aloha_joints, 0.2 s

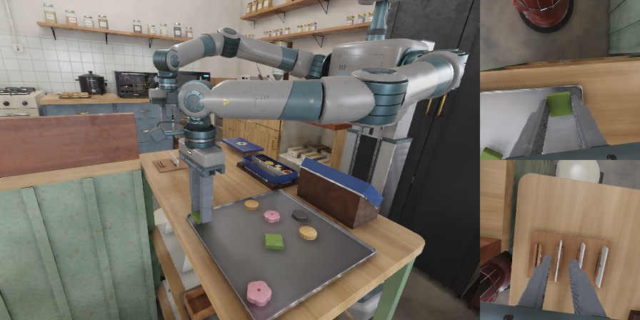R joints 106 27 -124 66 114 -72 119, 755 -267 112, 0 0 -100, -100 -4 0, 30. L joints 81 15 -83 49 80 -88 41, 791 153 33, 0 0 -100, 12 -99 0, 37. Torso joints 680. Base. Camera 950 603 345, -47 -81 -35, -87 48 5
[1.414, 0.254, -1.442, 0.858, 1.391, -1.534, 0.718, 0.29, 1.844, 0.467, -2.166, 1.153, 1.997, -1.260, 2.075, 0.23, 0.680, 0.000, 0.000, 0.000]

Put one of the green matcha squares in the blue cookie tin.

[1.451, 0.323, -1.440, 1.075, 1.420, -1.595, 0.859, 0.27, 1.845, 0.468, -2.166, 1.155, 1.997, -1.259, 2.076, 0.23, 0.680, 0.000, 0.000, 0.000]
